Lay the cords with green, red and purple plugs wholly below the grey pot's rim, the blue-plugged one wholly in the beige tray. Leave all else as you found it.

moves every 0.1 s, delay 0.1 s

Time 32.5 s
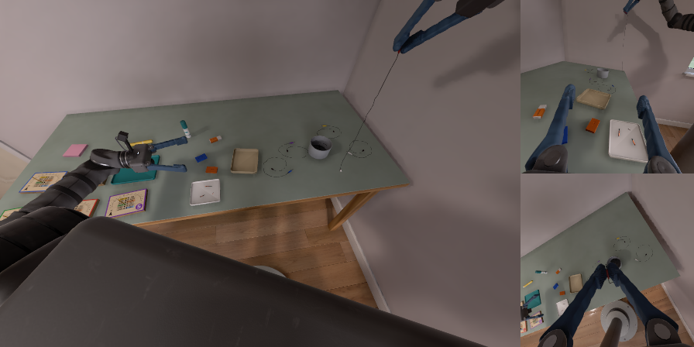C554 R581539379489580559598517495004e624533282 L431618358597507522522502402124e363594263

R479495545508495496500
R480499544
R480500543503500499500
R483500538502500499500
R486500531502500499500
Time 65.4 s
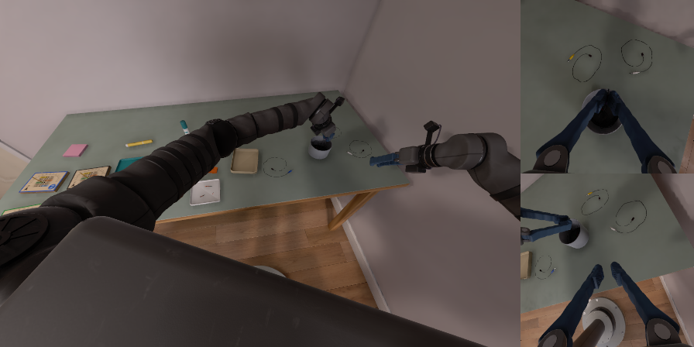C554 R606626355479581554597524501016e643577239 L575638399548581534548509413003e470581337

L497534501
L498521499
hold
hold
hold
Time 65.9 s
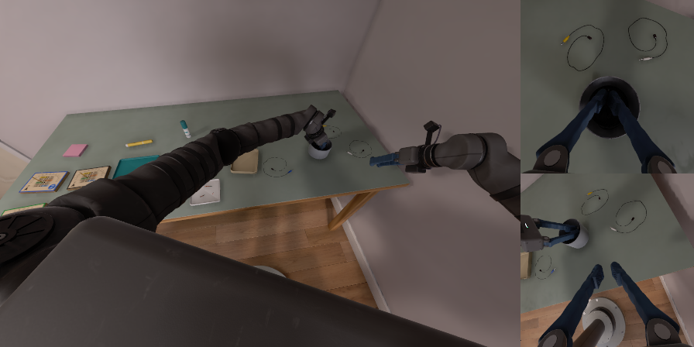C554 R606626355479581554597524501016e643577239 L572651399546583532547508412003e473585334

hold
hold
hold
hold
hold
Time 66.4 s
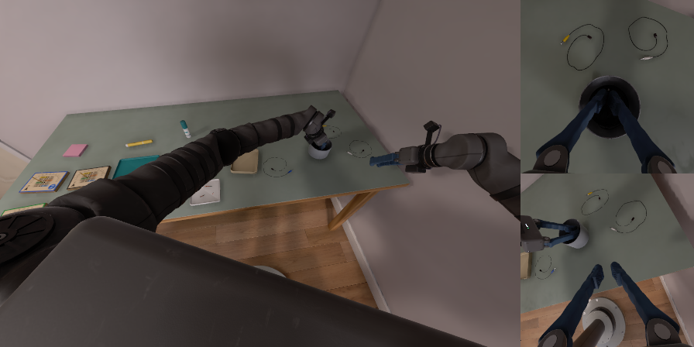C554 R606626355479581554597524501016e643577239 L572651399546583532547508412003e473585334

hold
hold
hold
hold
hold
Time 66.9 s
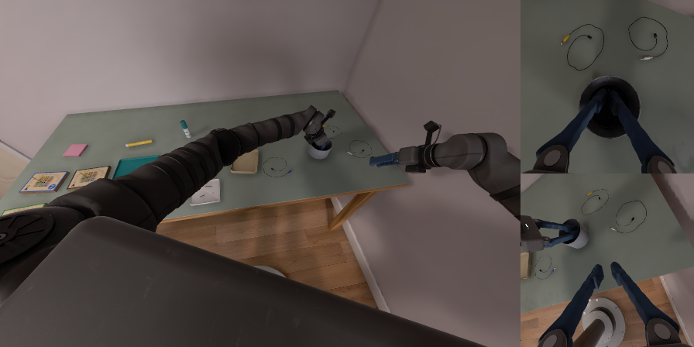C554 R606626355479581554597524501016e643577239 L572651399546583532547508412003e473585334

hold
hold
L500500500500500500510
hold
hold
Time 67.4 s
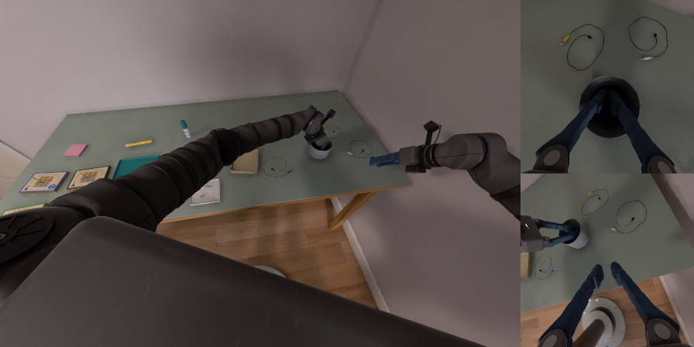C554 R606626355479581554597524501016e643577239 L572651399546583532547508412003e473585334

hold
L500499500
L498493498
L495484496
L490469493
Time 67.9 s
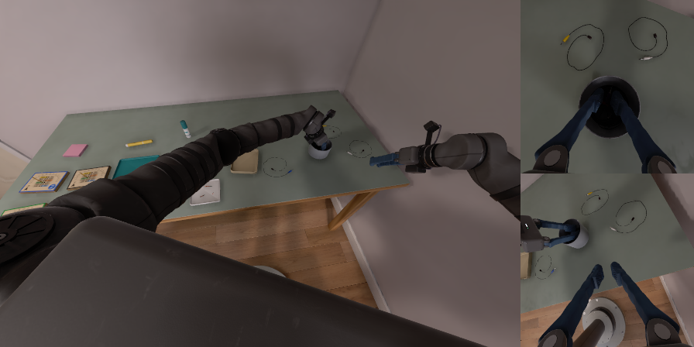C554 R606626355479581554597524501016e643577239 L572651399546583532547508412016e472585334

L485457490499499501500e470487515
L477452483497499503500
L469457476493497505500
L461474469489496509500
L456493464485494513500
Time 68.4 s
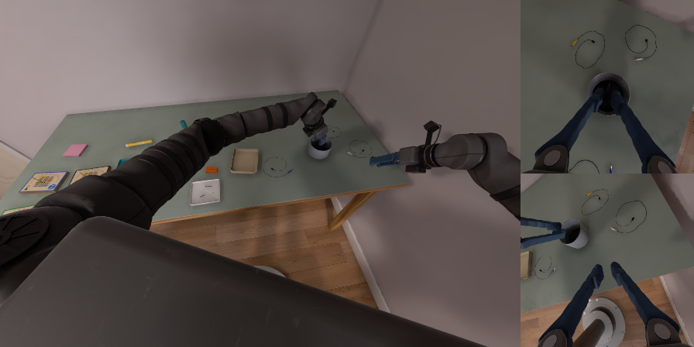C554 R606626355479581554597524501016e643577239 L565636394544585531548507413016e461580339

L454508461482493516500
L453516459482492518500
L452518459482491519500
L452520459483491520500
L455522463485491519500
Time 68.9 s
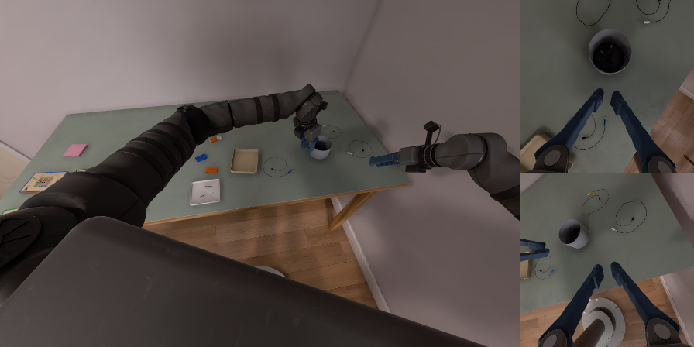C554 R606626355479581554597524501016e643577239 L548637379524596516556500417016e453574343

L461525467488493517500
L471525476491494513500
L480522483494496509500
L488515490
L494509494498499503500
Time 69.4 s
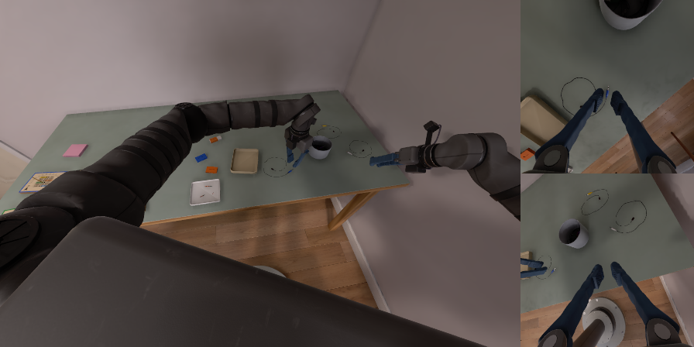C554 R606626355479581554597524501016e643577239 L533646368503600502564500423016e452573343

hold
hold
hold
hold
L500506500
L500512500500501500500
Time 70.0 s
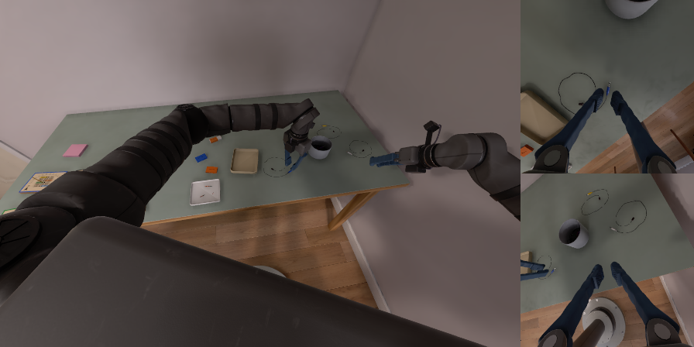C554 R606626355479581554597524501016e643577239 L532648366500600500565500424016e452574343

L500520499500502500500
L500523499
L500523499
L500521500
L500514500
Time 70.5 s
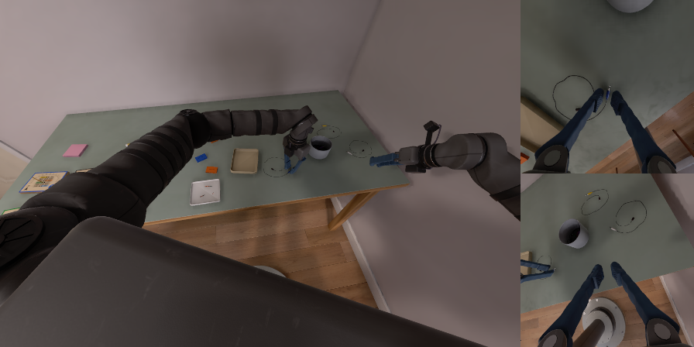C554 R606626355479581554597524501016e643577239 L532655366500600500564500423016e453577342

hold
hold
L500504500500500500492
L500504500500500500492
L500504500500500500492
hold
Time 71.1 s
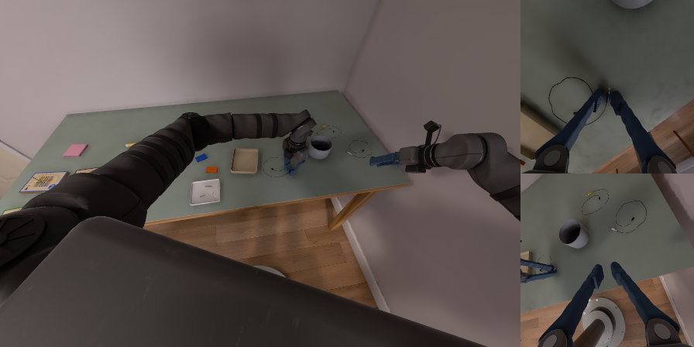C554 R606626355479581554597524501016e644577239 L532658366500600500563500423008e453579341

L500503500500500500495
hold
hold
hold
hold
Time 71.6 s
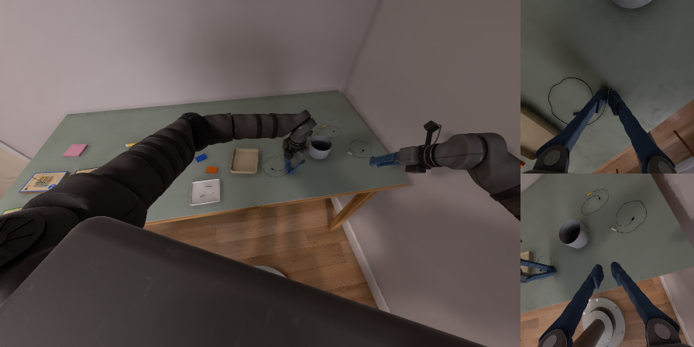C554 R606626355479581554597524501016e643577239 L532658366500600500563500423004e453579341

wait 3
L499497500
L499490500e497498501
L499477501501501499500
L499463501503502498500
L497447502505503496500
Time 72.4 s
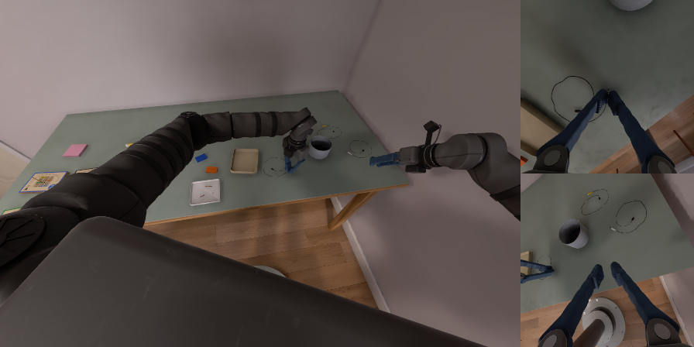C554 R606626355479581554597524501016e643577239 L532653366501600501563500422004e451577342

L493435503506504495500
L488428505507504494500
L485426505507504494500
L482426505507504494500
L480426506507504494500e465466503
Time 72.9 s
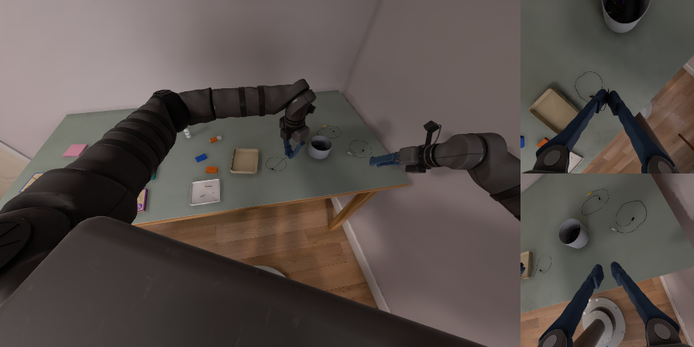C554 R606626355479581554597524501016e643577239 L528625368510599511559504419004e439563346

L479427506507504494500
L479426505507504494500
L480426505507503494500
L481425504508503494500
L483425504508503493500
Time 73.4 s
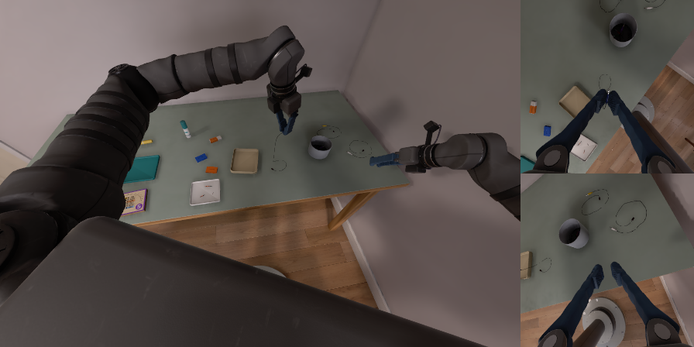C554 R606626355479581554597524501016e643577239 L520599370518596520555507417004e428552346

L487424503509503493500
L492424503509503494500
L496424502509503494500
L496427503508502496500
L494433505506501496500e496470494
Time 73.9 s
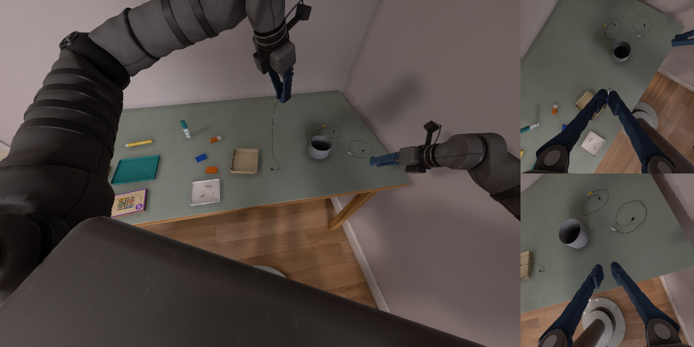C554 R606626355479581554597524501016e643577239 L516569371528591531553512416004e420538343

L489447509507501496500
L485462513508502495500
L479475518510502495500
L476482521512503494500
L474489522512503494500
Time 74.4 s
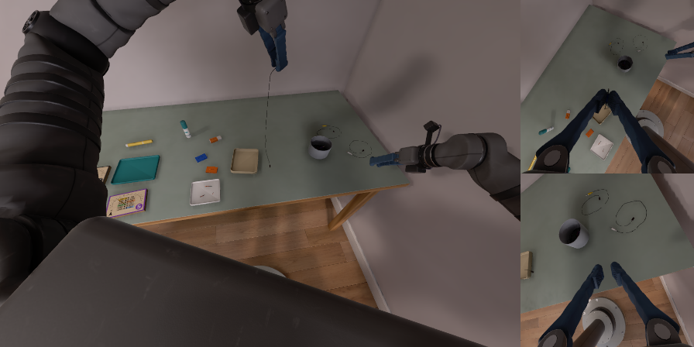C554 R606626355479581554597524501016e643577239 L511550375534585540552518416004e415530340

L472494522511502495500
L472498522
L472500522504500499500
L472500522502499500500
L472500521502499501500
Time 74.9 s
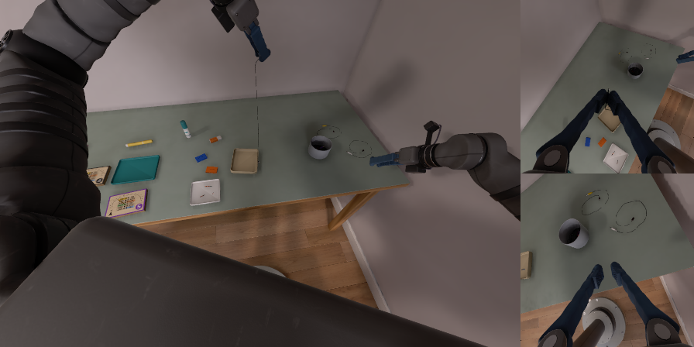C554 R606626355479581554597524501016e643577239 L499548385539578548551525418004e401535336

L475500518
L480500515501499501500
L486500510
L492500506
L496500503
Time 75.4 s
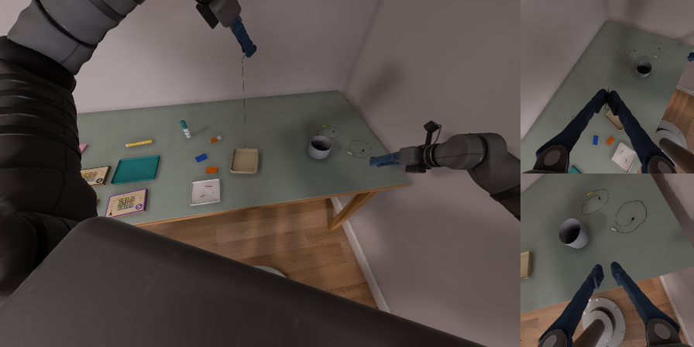C554 R606626355479581554597524501016e643577239 L491548390538578550552527419004e397536334

hold
hold
hold
hold
hold
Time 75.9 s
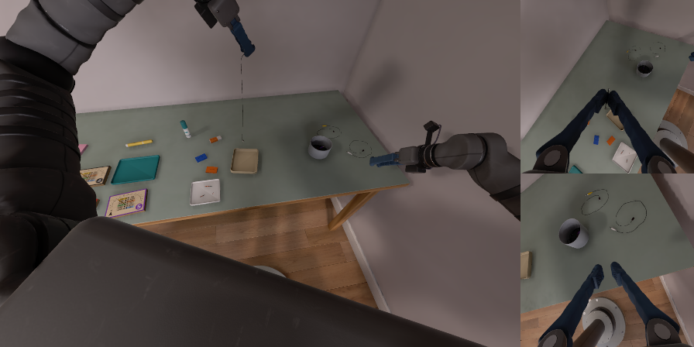C554 R606626355479581554597524501016e643577239 L491548391537578550552527419004e396536333

hold
hold
hold
hold
hold
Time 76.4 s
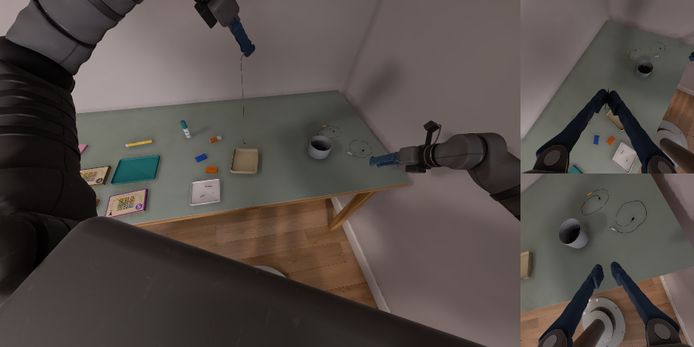C554 R606626355479581554597524501016e643577239 L491548391537578550552527419004e396536333

hold
hold
hold
hold
hold
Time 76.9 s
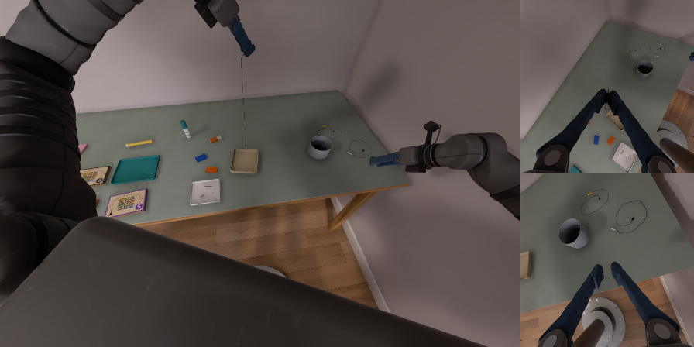C554 R606626355479581554597524501016e643577239 L491548391537578550552527419004e396536333

hold
hold
hold
hold
hold
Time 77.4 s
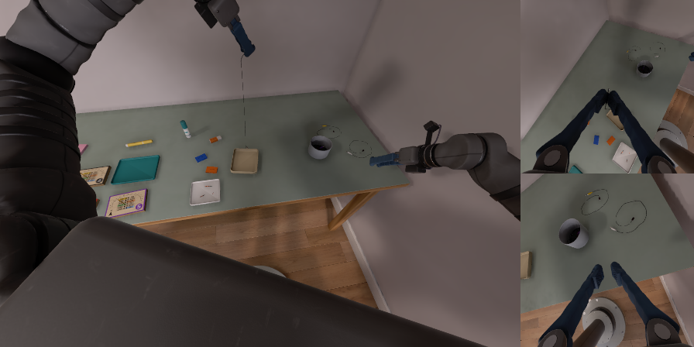C554 R606626355479581554597524501016e643577239 L491548391537578550552527419004e396536333

hold
hold
hold
hold
hold
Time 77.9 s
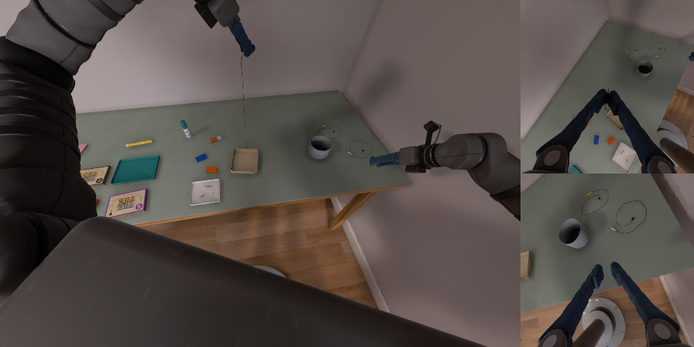C554 R606626355479581554597524501016e643577239 L491548391537578550552527419004e396536333

hold
hold
hold
hold
hold
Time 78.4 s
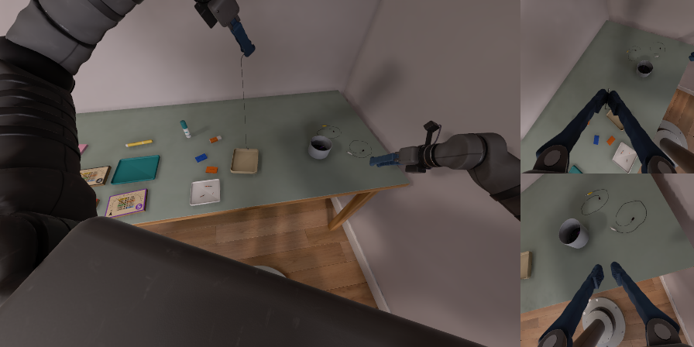C554 R606626355479581554597524501016e643577239 L491548391537578550552527419004e396536333

hold
hold
hold
hold
hold
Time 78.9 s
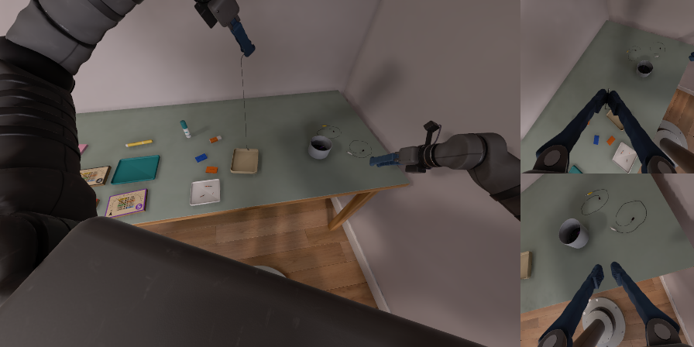C554 R606626355479581554597524501016e643577239 L491548391537578550552527419004e396536333

hold
hold
hold
hold
hold
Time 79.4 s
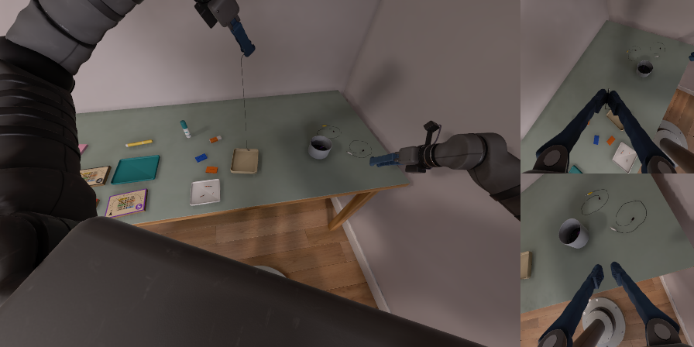C554 R606626355479581554597524501016e643577239 L491548391537578550552527419004e396536333

hold
hold
L498501501
L496501501
L494502501
